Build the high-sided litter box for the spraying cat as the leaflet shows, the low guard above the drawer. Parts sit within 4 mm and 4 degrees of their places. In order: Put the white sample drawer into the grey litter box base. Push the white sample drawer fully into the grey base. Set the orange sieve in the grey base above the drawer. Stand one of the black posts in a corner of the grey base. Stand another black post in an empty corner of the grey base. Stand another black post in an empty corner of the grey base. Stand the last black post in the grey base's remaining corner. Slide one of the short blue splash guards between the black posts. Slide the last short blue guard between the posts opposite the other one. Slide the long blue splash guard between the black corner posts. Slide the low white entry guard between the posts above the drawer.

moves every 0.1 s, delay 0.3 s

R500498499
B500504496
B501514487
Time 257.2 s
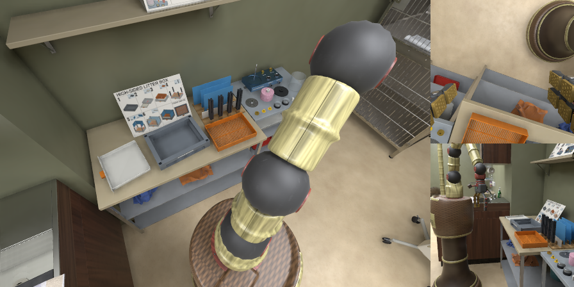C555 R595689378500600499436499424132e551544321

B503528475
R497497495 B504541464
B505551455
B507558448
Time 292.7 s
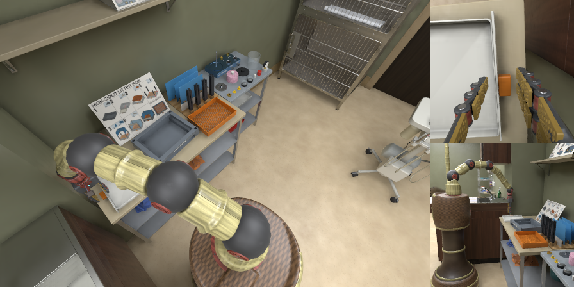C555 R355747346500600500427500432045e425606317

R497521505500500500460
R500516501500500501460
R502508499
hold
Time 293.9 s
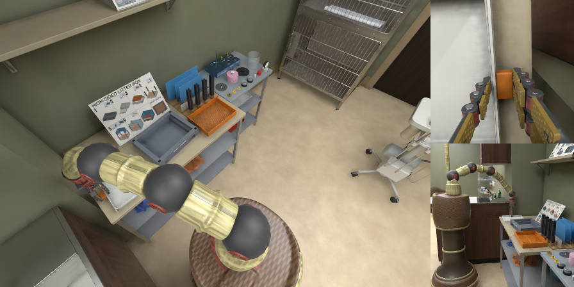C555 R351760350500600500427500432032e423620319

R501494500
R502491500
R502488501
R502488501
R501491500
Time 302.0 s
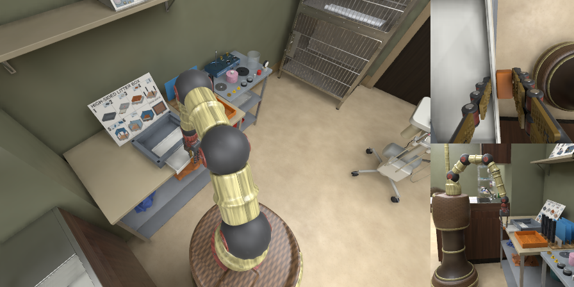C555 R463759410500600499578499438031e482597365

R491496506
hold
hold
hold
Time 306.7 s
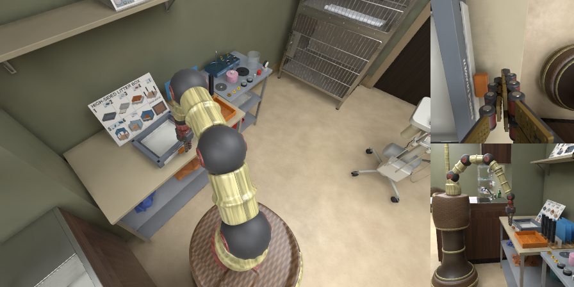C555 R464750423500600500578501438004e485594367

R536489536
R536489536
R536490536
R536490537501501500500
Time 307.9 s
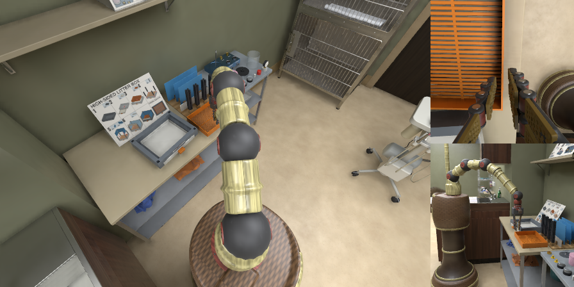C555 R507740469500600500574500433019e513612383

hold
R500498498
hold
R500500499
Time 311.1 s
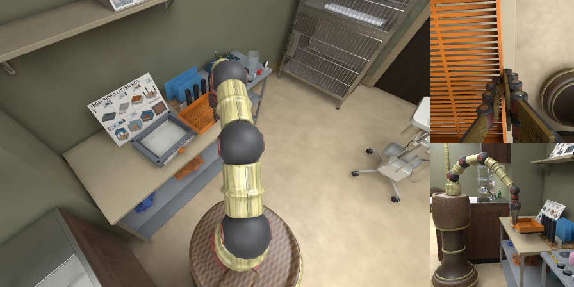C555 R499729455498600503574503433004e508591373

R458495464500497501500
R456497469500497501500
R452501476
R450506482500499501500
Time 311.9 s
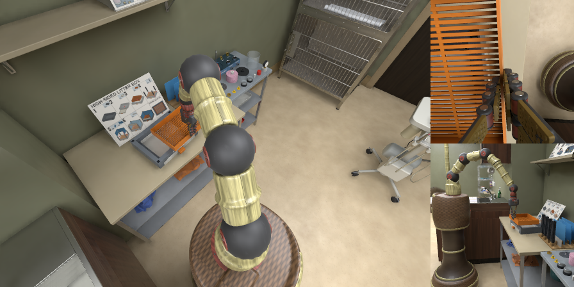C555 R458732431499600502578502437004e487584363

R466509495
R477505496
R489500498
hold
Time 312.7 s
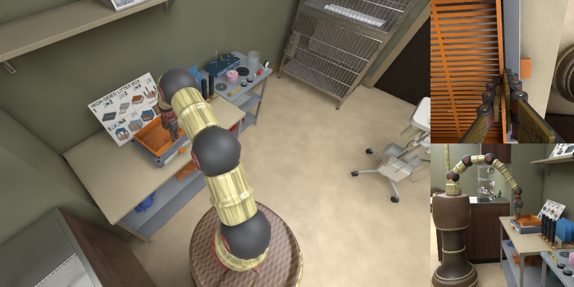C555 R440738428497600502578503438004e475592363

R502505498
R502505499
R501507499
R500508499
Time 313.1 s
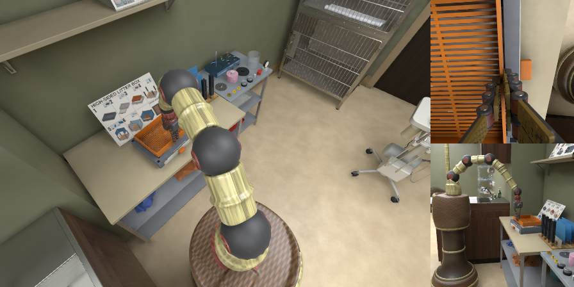C555 R441741428496600503579505438004e476593363

R500509498
R501509498
R501504498
R500499499501500501500
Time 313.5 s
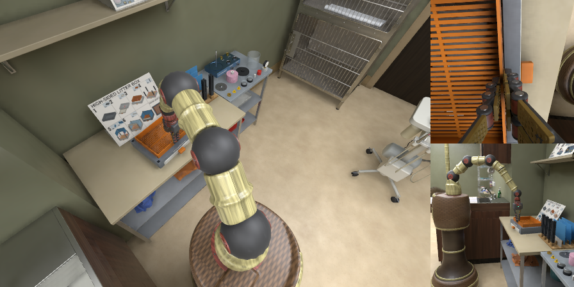C555 R441746428496600503579504438004e475597364

hold
hold
R500499499500500500510
R500500499500500500509
hold
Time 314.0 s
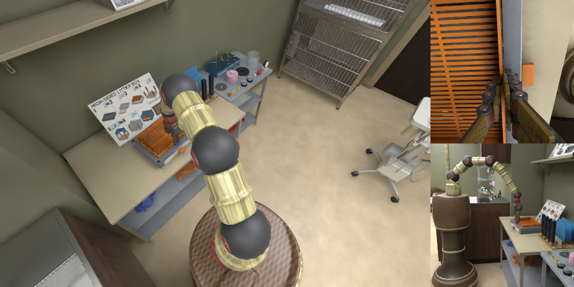C555 R441747428496600503579505438004e475598364

hold
hold
hold
hold
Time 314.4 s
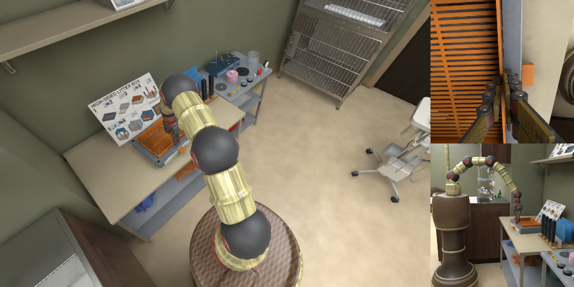C555 R440747429497600502579504438008e474599365

R501498497
R501490497
R501480498500500500526
R498466496
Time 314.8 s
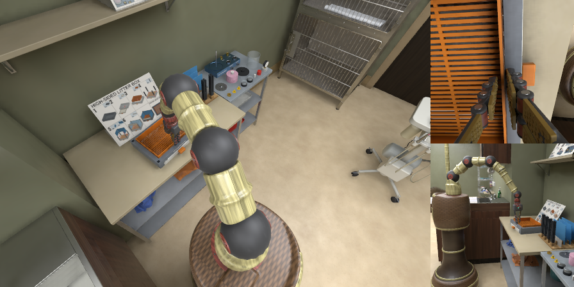C555 R440747429496600503579505438014e475598365

R495458490500501500500
R490455482
R486458473499502499500
R483460469499502499500
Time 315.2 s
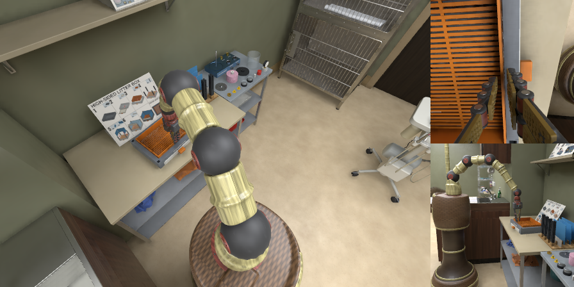C555 R440738427496600503578505438017e476589360

R482462468499502499500
R482463467498503499500
R481464466498503498500
R481466467498503498500
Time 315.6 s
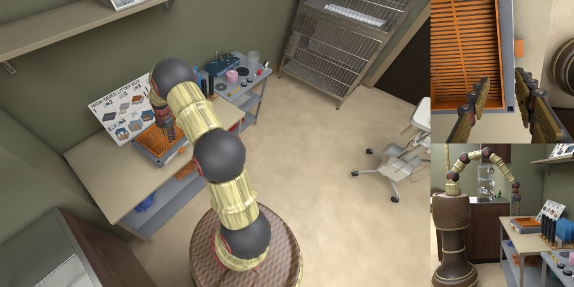C555 R434720417497600503577505436041e474574350

R484470470498504499500
R488477477498503499500
R492484484498502499500
R496491492
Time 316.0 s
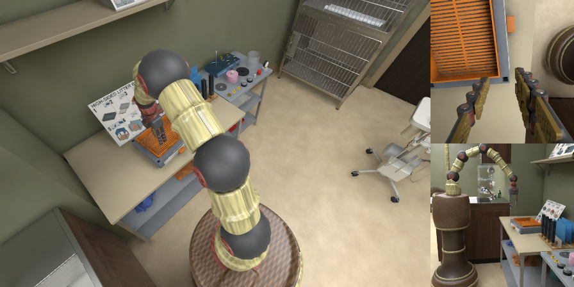C555 R426704402499600502573502432041e473564339

hold
hold
hold
hold
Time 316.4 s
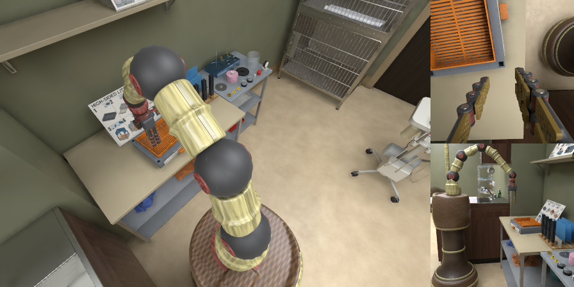C555 R423700398500600500572500430041e472561336

hold
B501498500
B503492500
B507484500
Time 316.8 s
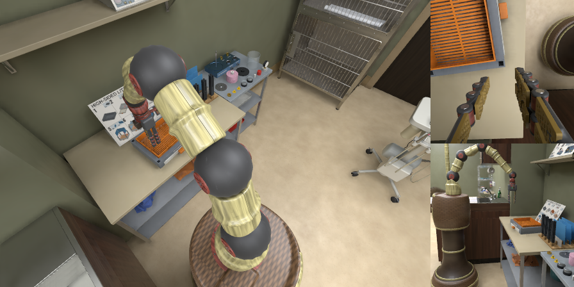C555 R423700398500600500572500431041e473562336

B510476500
B514468500
B517460500
B520453499
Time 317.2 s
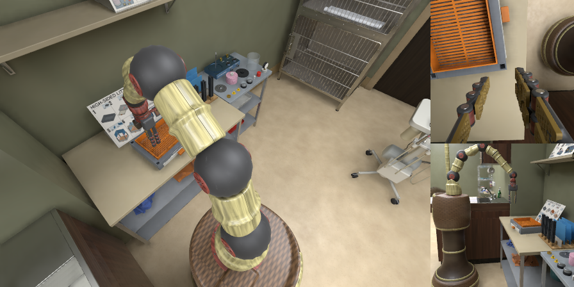C555 R423700399500600500572500431041e473562338

B522447499
B524443500
B526439500
B527437499
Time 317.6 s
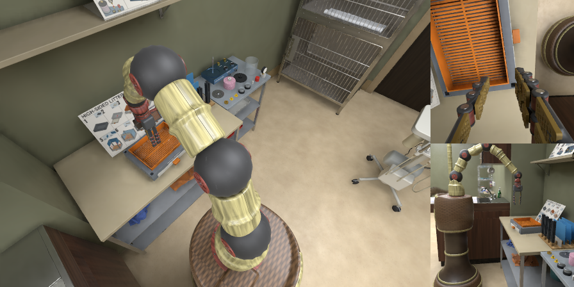C555 R423700399500600500572500431041e472562334

B527435499
B527435500
B527436500
B526439499
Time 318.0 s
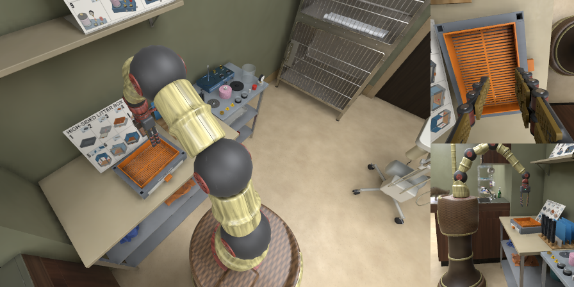C555 R423701398500600500572500431041e473562336

B525442499
B523446500
B521451500
B518458500
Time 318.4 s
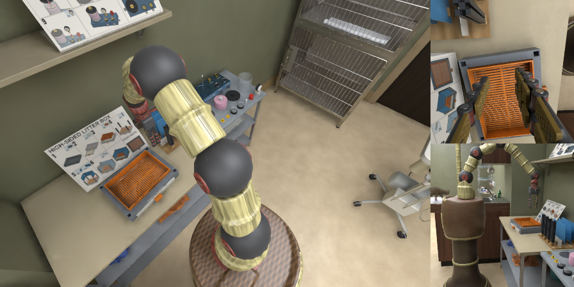C555 R423701398500600500572500431041e472562336

B515465500
B511472500
B508481500
B505490500
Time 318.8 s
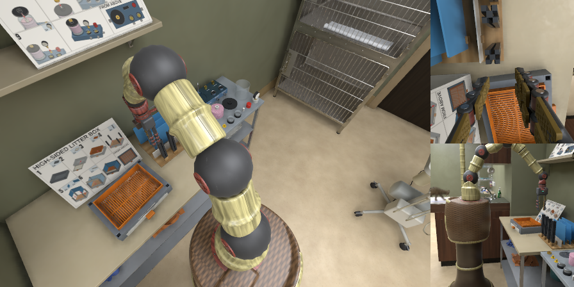C555 R423701397500600499572500431041e472561335

R500498498
hold
hold
hold
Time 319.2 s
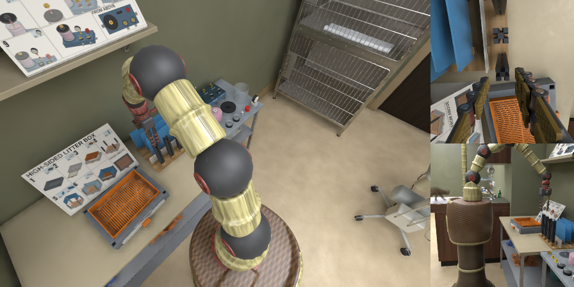C555 R423701397500600500572500431041e472561335

hold
R502509501
R502519501
R502528500
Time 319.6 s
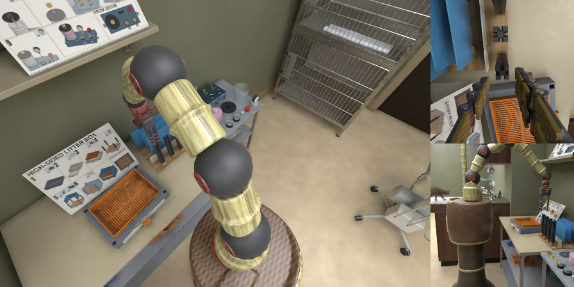C555 R423701398500600500572500431041e472562336

R501529500501500500460
R502527499
R501520499
R501510499
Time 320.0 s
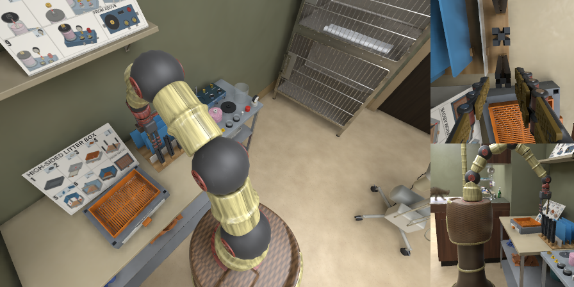C555 R424712398501600500572499431041e470568340

hold
hold
hold
hold
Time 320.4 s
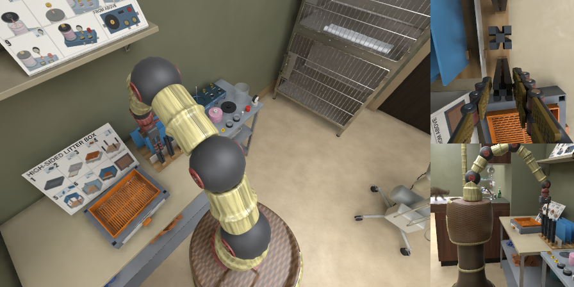C555 R424718398501600500572500431026e468571342

hold
hold
hold
hold
R501497499
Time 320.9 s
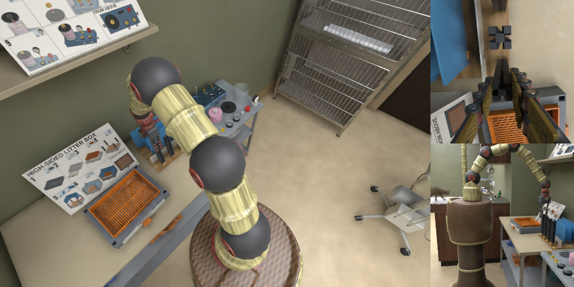C555 R424718398500600500572500431025e468571342

R501488499
R501479498
R500473494
R498473487
R493474475499499500500
R490477463
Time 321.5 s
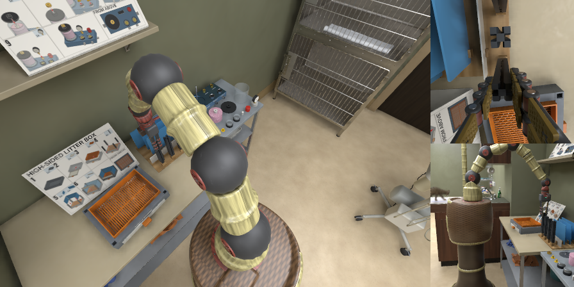C555 R424711397500600501572500431025e470567339

R487479455
R486479452500499500500
R487480450
R487482450499499500500
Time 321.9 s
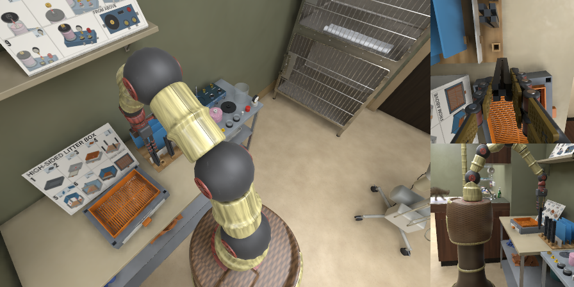C555 R419700381500600501573500431025e471558329

R486483451
R486484451499499500500
R485486450
R485488449499499501500
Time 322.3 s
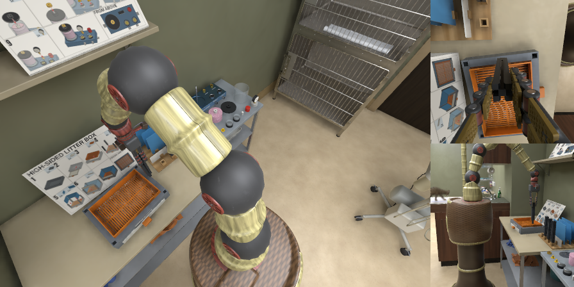C555 R412693360500600501574500432025e472551316

R484492449
R483496450499498500500
R482501450
R482505450
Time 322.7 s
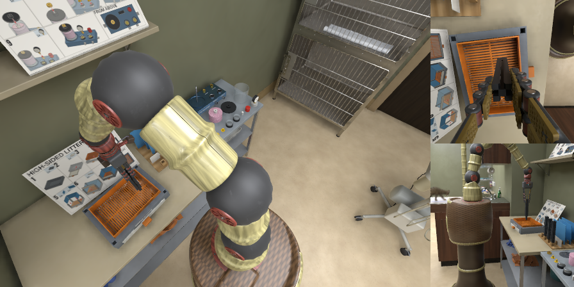C555 R405689339500600501574501433025e472546305

R482505450498499501500
R483503450498498501500
R483502449499498501500
R484504449
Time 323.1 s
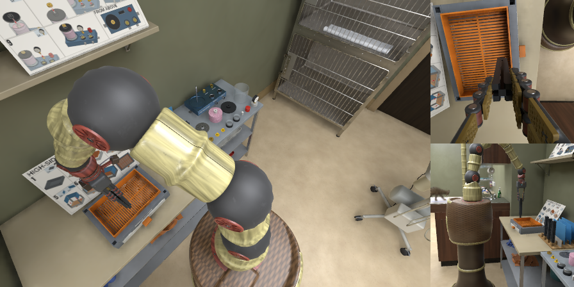C555 R397691318500600500576500435025e468547296

R484508453499498500500
R485513459
R488513469499498501500
R492509480
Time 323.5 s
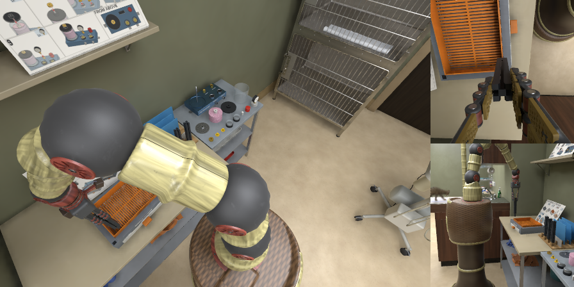C555 R390693300500600501577500437025e463549288

R497503490
hold
hold
hold
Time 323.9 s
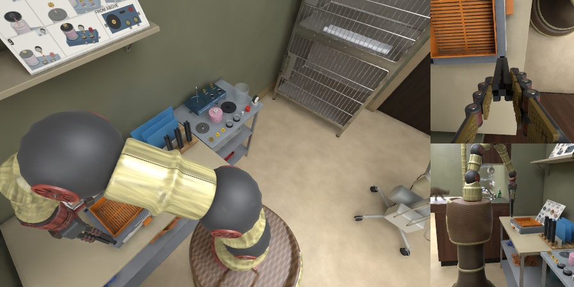C555 R387698290500600500578500438025e459552284

R501499500
hold
R502499501
hold
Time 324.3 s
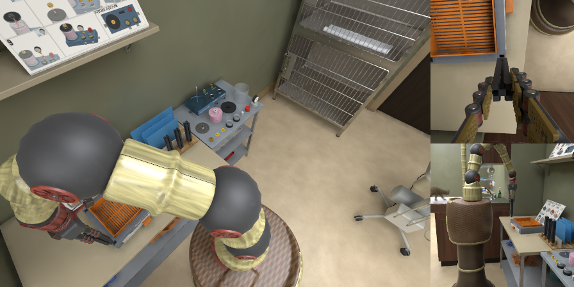C555 R386698290499600500578500438025e458552284

hold
R502498501
hold
hold
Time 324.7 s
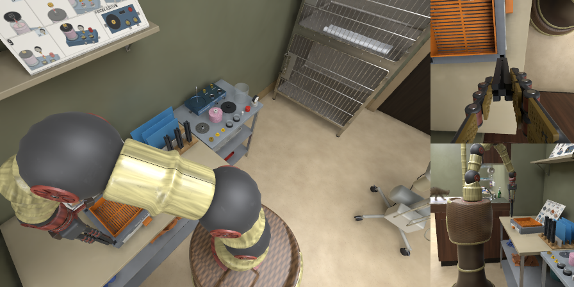C555 R386698290499600500578500438025e458552284

R501504501
R501509503
R502511503
R501509502
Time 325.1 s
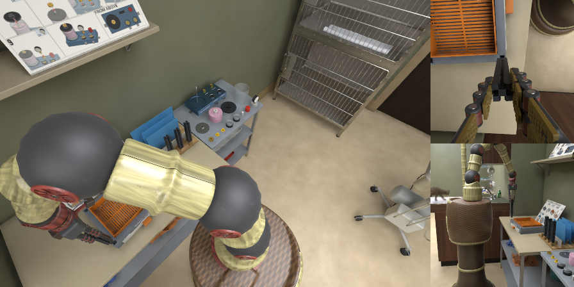C555 R386700291500600500578500438025e458552284

R501508500
R502509500
R502512500
R502515500
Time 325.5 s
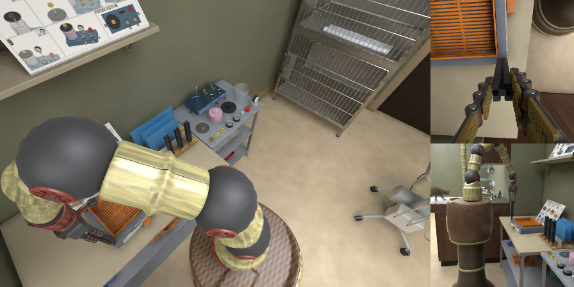C555 R386704291500600500578500438025e455555285

R502516500
R501513500
R501506500
hold
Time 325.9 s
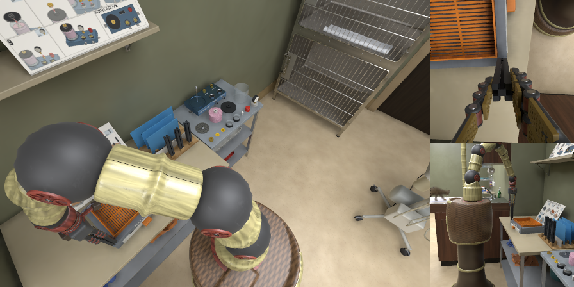C555 R387711291500600500578500438025e451559285

hold
hold
hold
hold
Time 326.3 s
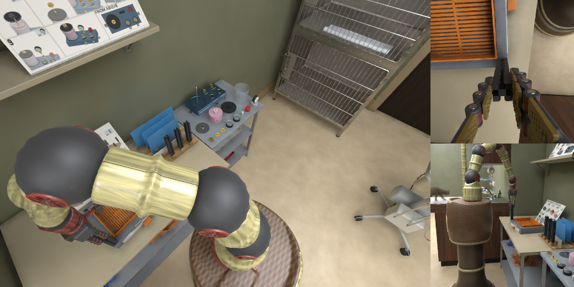C555 R386713291499600500578500438025e450560285

R502497501
hold
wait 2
R501499500500500499516
R501500500
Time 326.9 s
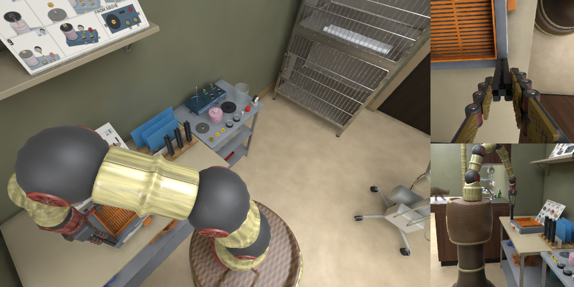C555 R387713291499600500578500438025e451560285

hold
hold
hold
hold
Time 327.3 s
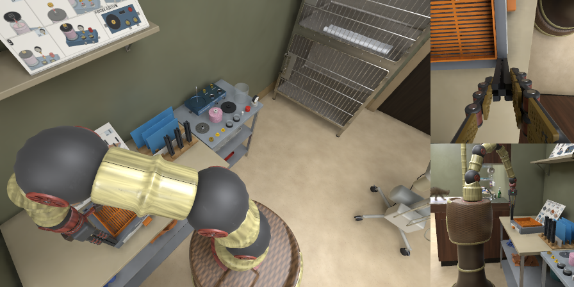C555 R387713291500600500578500438032e450560285

hold
R502497500
R502488500
R502478501
R502472503
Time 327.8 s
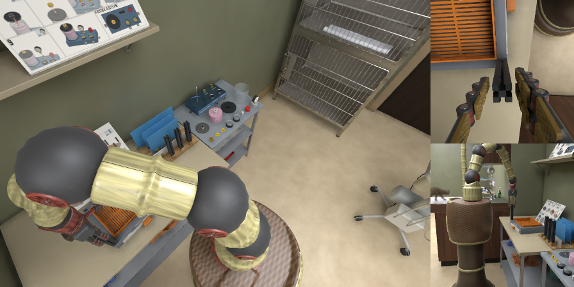C555 R386713291500600500578500438041e450560285

R506473508
R511478521
R516483535
R520486545500501500500
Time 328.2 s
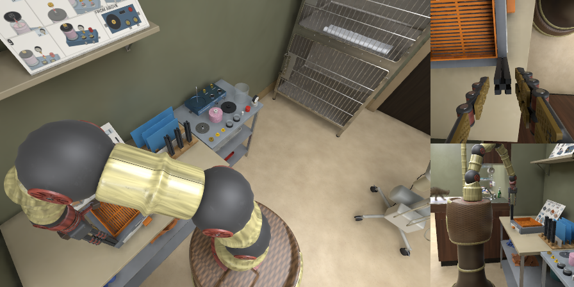C555 R387703293500600500578500438041e456554286

R522486548
R523487549
R523488549501501500500
R523490550
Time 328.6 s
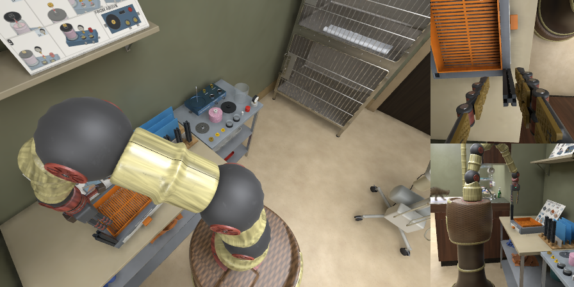C555 R394698307500600499578500437041e463550293

R522491550
R522492551501501499500
R522493551
R522496551501501500500
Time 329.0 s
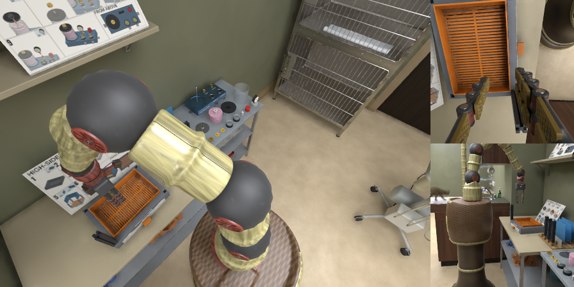C555 R404694331499600499577500437041e469548302

R522498551501501500500
R522501552501502500500
R521504552
R520507551501501499500
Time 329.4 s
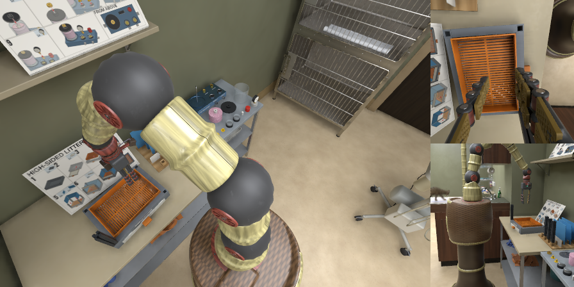C555 R412692350499600499576500436041e474548311

R520509551501502499500
R520510551
R521509551501501500500
R521508551501501500500
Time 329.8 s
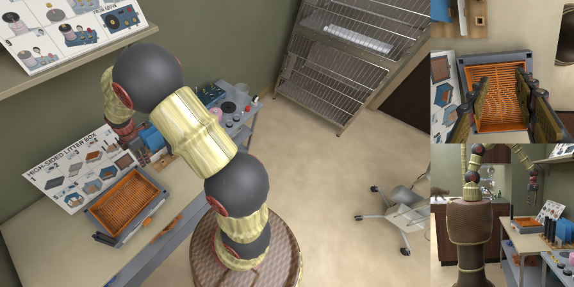C555 R420694371500600499575499434041e475552322

R521506550501502500500
R521505548
R519504545502501500500
R515504534502501500500
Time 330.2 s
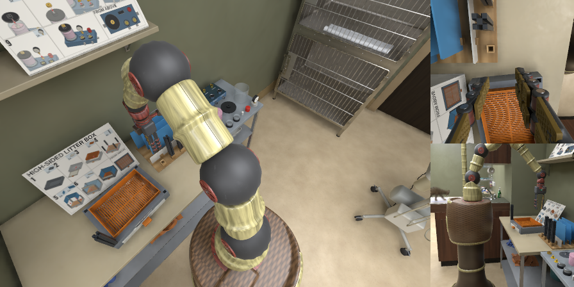C555 R429699395500600498573499432041e477559335

R510503522501501500500
R505501509501501500500
R501498502
hold
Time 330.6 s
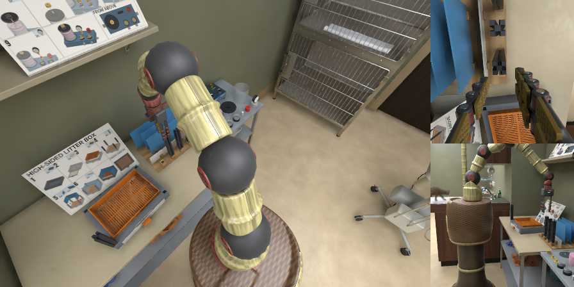C555 R435701409500600499572500431041e479564343

hold
hold
hold
hold
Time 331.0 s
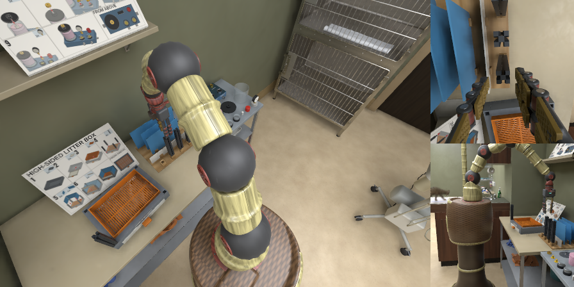C555 R436701412500600500572500430041e479564343

R500499498
hold
R500498498
hold
hold
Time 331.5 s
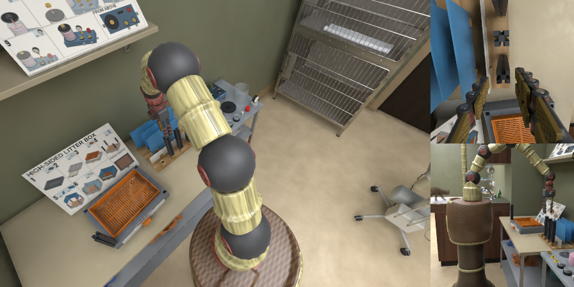C555 R436701411500600500572500430041e479564343

R500508497
R499518496
R499526496500500499500
R500528498500500499460
R501525498500500500460
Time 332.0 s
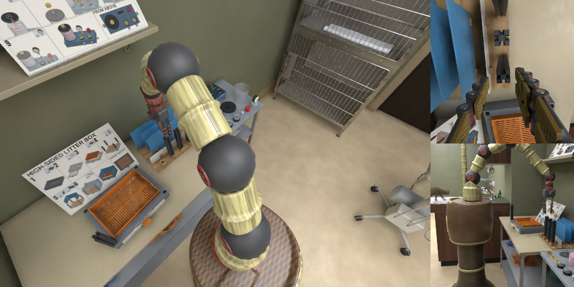C555 R436704411500600500572500430041e477566344

R501519499501500501460
R501509499
hold
hold
